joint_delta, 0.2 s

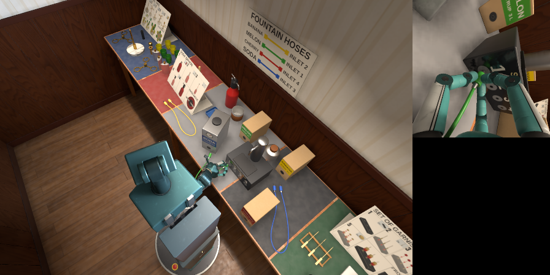R joints 91 -9 117 26 -69 44, 96 -436 54, -17 -88 -43, -83 -11 55, 10, tips 0 -16 150, 7 4 147, -14 8 150. Torso joints 714. Base. Camera -241 62 1374, 37 -36 -86, -67 -74 2

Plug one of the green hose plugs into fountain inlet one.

R500506496499499501490t498524485i497497498m524475477 B500500500
